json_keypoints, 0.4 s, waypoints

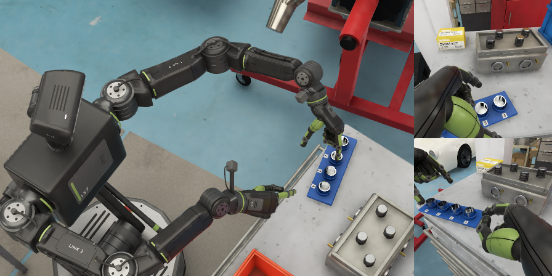R 536 247 1020, -10 64 -76, 97 23 7, 0, tips 33 78 95, 29 110 122, 6 40 64, -10 38 59, -22 38 55. L 599 419 1052, 5 -56 -83, -99 -10 0, 61, tips 15 5 124, 15 -98 125, 6 -43 74, -10 -40 66, -22 -40 59. Camera 884 -449 2719, -31 38 -87, 84 55 -5
{"right": {"points": [547.9, 169.9, 1111.3, 526.0, 244.4, 1019.3, 545.4, 249.1, 1020.7], "thumb": [32.9, 78.4, 94.7], "index": [28.8, 110.2, 121.6], "middle": [5.7, 40.1, 64.1], "ring": [-10.1, 38.0, 58.8], "little": [-22.0, 37.6, 54.8]}, "left": {"points": [592.3, 486.4, 1151.3, 558.8, 415.0, 1052.3, 638.9, 423.2, 1052.1], "thumb": [15.2, 4.8, 124.4], "index": [14.9, -98.1, 125.3], "middle": [6.5, -43.4, 74.0], "ring": [-9.9, -40.0, 65.7], "little": [-21.7, -39.5, 59.2]}}

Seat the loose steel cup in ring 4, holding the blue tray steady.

{"right": {"points": [547.0, 167.0, 1113.3, 524.5, 241.3, 1021.3, 543.9, 246.1, 1022.6], "thumb": [32.9, 78.3, 94.7], "index": [28.2, 109.3, 121.5], "middle": [5.7, 40.1, 64.0], "ring": [-10.3, 38.0, 59.2], "little": [-21.9, 37.4, 55.0]}, "left": {"points": [590.6, 488.4, 1153.5, 556.9, 417.0, 1054.6, 636.9, 424.9, 1054.3], "thumb": [15.3, 4.7, 124.4], "index": [15.0, -98.3, 125.3], "middle": [5.7, -43.2, 74.2], "ring": [-10.0, -40.2, 65.5], "little": [-21.7, -39.7, 59.2]}}
